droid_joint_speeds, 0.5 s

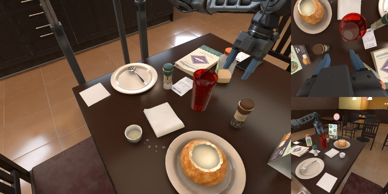R joints -65 52 63 81 -69 -103 81, 830 224 192, 1 -37 -93, -100 -5 1, 65. Torso joints 445. Camera 1096 -275 592, -62 30 -73, 51 86 -7

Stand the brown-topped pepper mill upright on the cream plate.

[0.40, 0.07, -0.21, -0.52, 0.14, 0.33, -0.31, 0.26, 0.001]
